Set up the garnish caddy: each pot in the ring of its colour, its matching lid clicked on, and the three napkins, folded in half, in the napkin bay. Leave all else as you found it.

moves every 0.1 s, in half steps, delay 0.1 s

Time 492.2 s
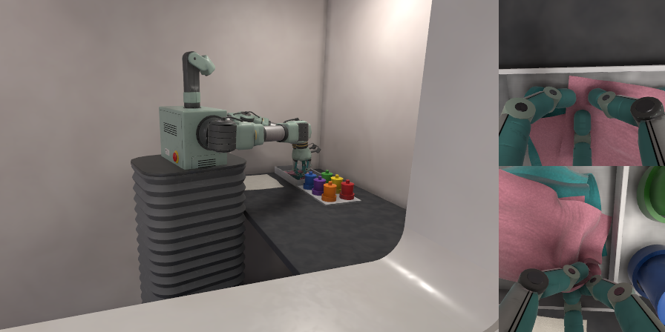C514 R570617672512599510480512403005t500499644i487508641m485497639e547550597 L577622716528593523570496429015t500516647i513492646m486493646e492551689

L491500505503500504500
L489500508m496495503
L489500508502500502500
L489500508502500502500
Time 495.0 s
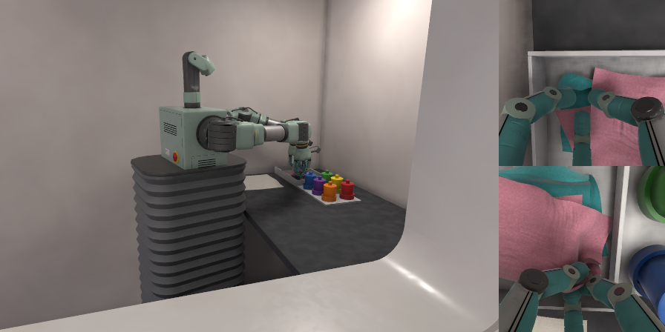C514 R570616672512599509480512403005t500499644i487508641m485497639e547550597 L570617723522592532573506432016t500516647i513492646m485492647e489545693

L477498509504496499500
L477500509504496499500
L481502507504496499500
L485504506
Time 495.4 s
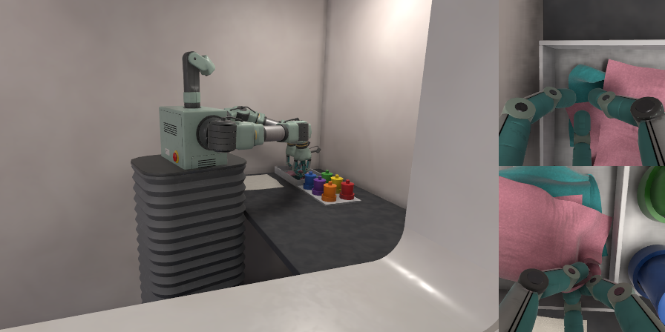C514 R570617672512599509480512403005t500499644i487508641m485497639e547550597 L567617725521592534575507434016t500516647i513492646m485492647e486544696

L490506501
L494506499
hold
hold
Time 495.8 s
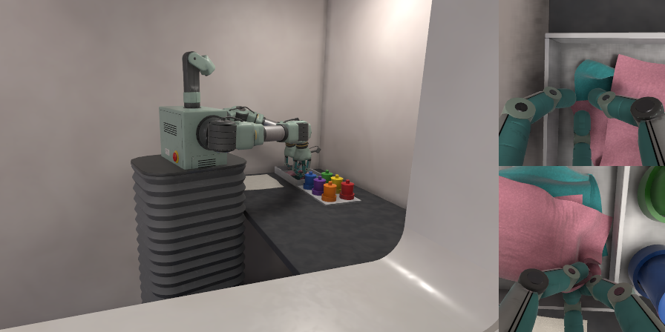C514 R570617672512599509480512403005t500499644i487508641m485497639e547550597 L566619726521591535576508436016t500516647i513492646m485492647e485545697

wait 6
L499496496t500503500i503498500m498499500
hold
hold
Lm499499500
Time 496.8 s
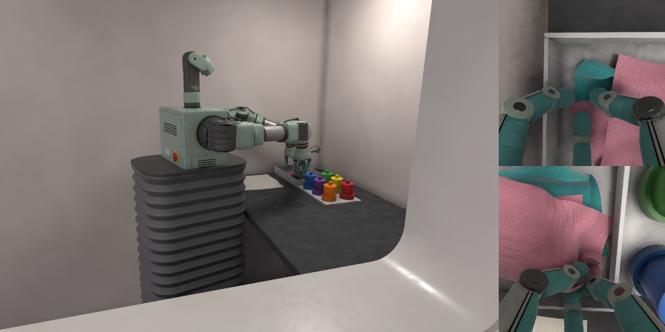C514 R570617672512599509480512403005t500499644i487508641m485497639e547550597 L566619726521591535576508436020t500518647i515491646m485491646e485545697

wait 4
L497498496
L497502496
L497506496
L500508498
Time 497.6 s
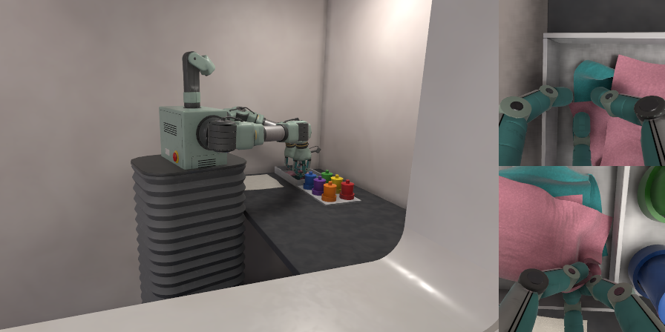C514 R570617672512599509480512403005t500499644i487508641m485497639e547550597 L566620726521591535576508436022t500519647i516490646m484490647e485545697

L500508498502500500500
L500508498
L499506496
L497504496
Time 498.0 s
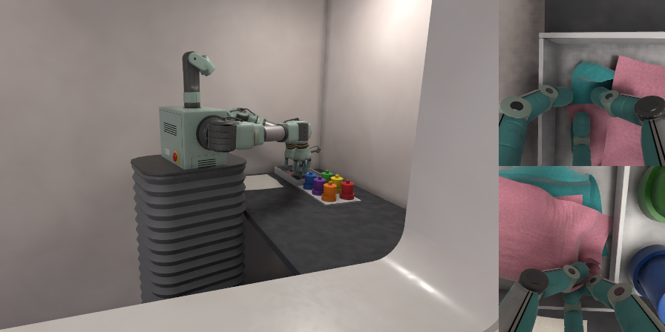C514 R570617672512599509480512403005t500499644i487508641m485497639e547550597 L566622727521591536576508436022t500519647i516490646m484490646e486547697

L498504498
L498502498
L497500496m498500501
Lm497500502
hold
Lm496500502
